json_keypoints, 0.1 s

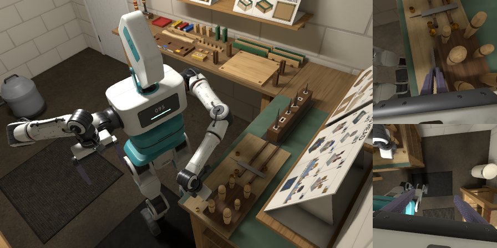R 290 -325 346, 0 0 -100, 1 -100 0, 128. L 450 16 35, -6 40 -91, 99 14 0, 8. Base. Camera 1020 -362 1182, -62 34 -71, 57 82 -10
{"right": {"points": [290.0, -324.6, 465.7, 289.4, -250.7, 345.7, 290.6, -398.7, 345.7]}, "left": {"points": [456.7, -32.6, 144.5, 463.5, 17.6, 34.8, 435.8, 13.7, 34.9]}, "base": [0.0, 0.0, 0.000]}

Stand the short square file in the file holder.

{"right": {"points": [289.6, -324.4, 466.0, 289.1, -250.5, 345.9, 290.2, -398.5, 346.0]}, "left": {"points": [455.9, -6.5, 180.9, 452.6, 38.5, 69.3, 432.8, 36.0, 70.7]}}
